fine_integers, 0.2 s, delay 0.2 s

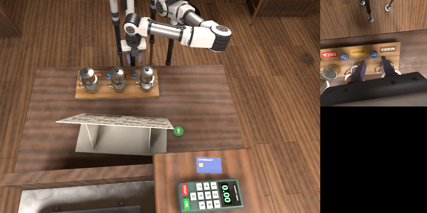R 390 -266 134, 1 -1 -100, 30 95 0, 44. Base. Camera 1013 -539 973, -36 28 -89, 49 87 7
39021,-26569,13426,4732,30941,-65,4357,0,0,0

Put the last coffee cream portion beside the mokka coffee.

36026,-25205,22862,4732,30941,-65,7957,2,-4,1
